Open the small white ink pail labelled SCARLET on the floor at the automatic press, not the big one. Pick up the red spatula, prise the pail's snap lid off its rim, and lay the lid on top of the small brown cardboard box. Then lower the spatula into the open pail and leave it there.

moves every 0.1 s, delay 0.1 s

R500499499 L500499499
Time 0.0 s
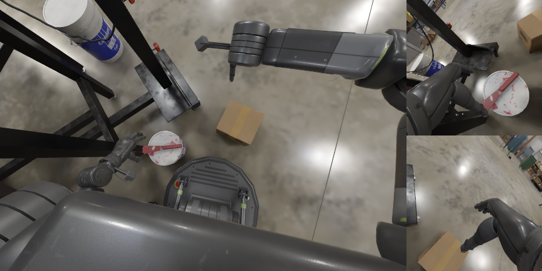C580 R518612329500600500517500599096t515488623i521606624m504606625r487607622l472604602e588554277 L413653255500600500483500401096t515512623i521394624m504394625r487393622l472396602e415580158

Lm500502500
Li498500500m500519499r500511501l500502501
Li496500500m500544485r500542494l502524507
Li495500500m501554462r502563467l506554496
Lm502539457r503549448l507560468
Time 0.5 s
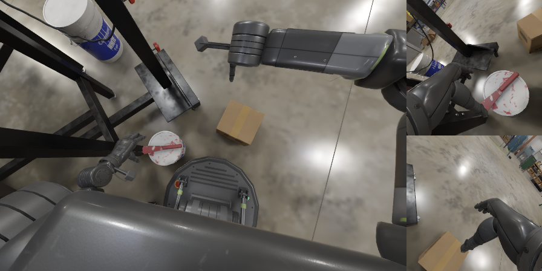C580 R518612329500600500517500599096t515488623i521606624m504606625r487607622l472604602e588554277 L413653255500600500483500401091t515512623i519395624m504418622r487411622l472403606e415580158

Li498500500m502516470l505537455
Lm501504488l501510466
Lm500501494
Lm500500496r500500498l500498495
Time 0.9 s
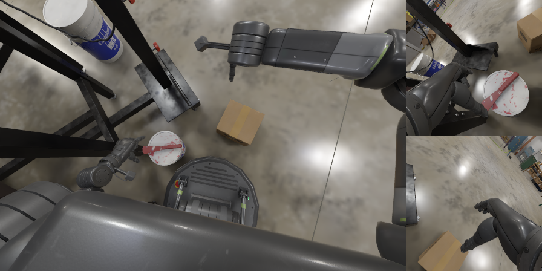C580 R518612329500600500517500599096t515488623i521606624m504606625r487607622l472604602e588554277 L413653255500600500483500401072t515512623i515395624m506456579r490460571l479462566e415580158

Lm500500497r500499496l501499497
Ri501500500r500489501l500498501
Ri502500500m501500500r500458494l502476507 Lr500500498l500500499
Ri502500500m502500500r502437467l506446496 Lr500500499
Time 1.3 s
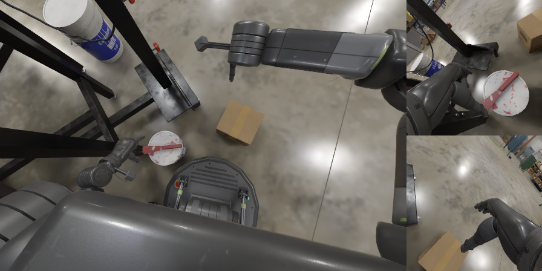C580 R518612329500600500517500599096t515488623i521606624m504606625r487604622l472604603e588554277 L413653255500600500483500401072t515512623i515394624m506456575r490460567l479461560e415580158

Rm502500500r503451448l507440468
Rr502479458l505463455
Rl501490466
hold
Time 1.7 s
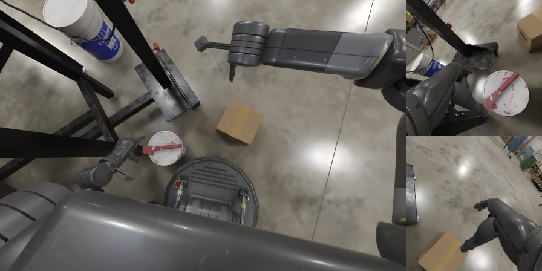C580 R518612329500600500517500599096t515488623i523606624m506606625r490540574l479538576e588554277 L413653255500600500483500401072t515512623i515394624m506456575r490460566l479461560e415580158

Rr500500498l500502495
Rr500500498l500501497 L502501500499504500500t500494502i500505502
Rr500500498l501500498 L505504501498510500500t500489502i500511502
Rr500500498 L507507502496515500500t500489501i500511501
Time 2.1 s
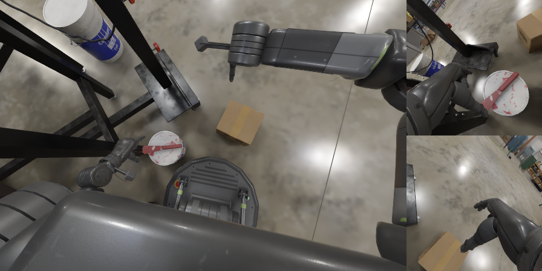C580 R518612329500600500517500599096t515488623i523606624m506606625r490540569l478539561e588554277 L413653255500600499479499402067t515509624i515398625m506456575r490460566l479461560e411580160

Rr500500498 L500499500500500500500t500489500i500512500
Lt500491499i500510499
Rr500501499 Lt500490500i500511500
Lt500489500i500506500
